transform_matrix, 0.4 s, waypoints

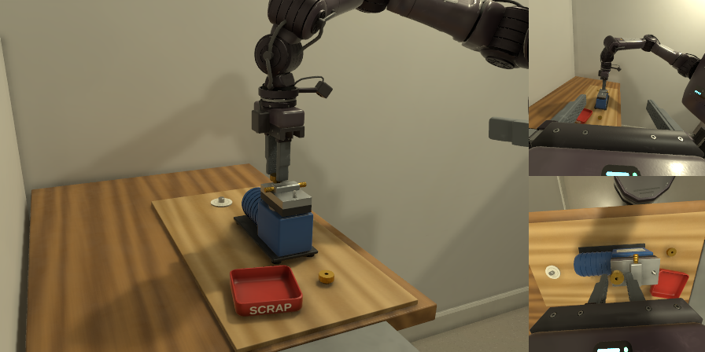R 569 -280 152, 0 0 -100, 1 100 0, 31. L 513 173 334, -3 -99 -10, -100 2 7, 110. Base. Camera 963 470 434, -42 -85 -33, -90 44 1
right matrix: -1.000 0.011 -0.004 0.569 0.011 1.000 -0.002 -0.280 0.004 -0.002 -1.000 0.152; gripper: 0.031
left matrix: 0.070 -0.997 -0.032 0.513 -0.105 0.025 -0.994 0.173 0.992 0.073 -0.103 0.334; gripper: 0.110
base: 0.000 0.000 0.000

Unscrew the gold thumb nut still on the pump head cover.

right matrix: -0.970 -0.241 -0.004 0.569 -0.241 0.970 -0.003 -0.280 0.005 -0.002 -1.000 0.151; gripper: 0.019
left matrix: 0.070 -0.997 -0.032 0.513 -0.106 0.024 -0.994 0.173 0.992 0.073 -0.104 0.334
